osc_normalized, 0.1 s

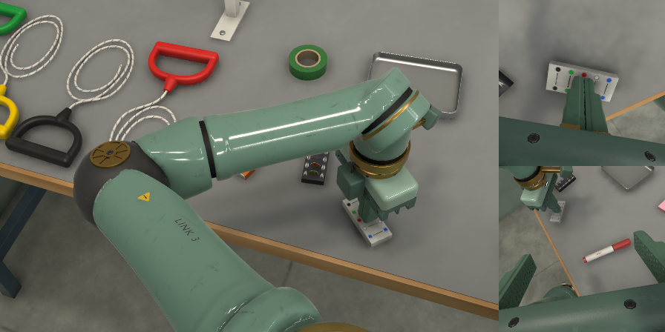R 422 -21 247, 29 68 -67, 89 -45 -8, 110. L 440 242 27, 1 0 -100, -78 -63 0, 0. Camera -36 241 782, 55 19 -81, 24 -97 -6

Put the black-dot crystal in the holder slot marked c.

[0.000, 0.000, 0.000, 0.000, 0.000, 0.000, -1.00, -0.001, 0.000, 0.010, 0.000, 0.000, 0.000, 0.98]
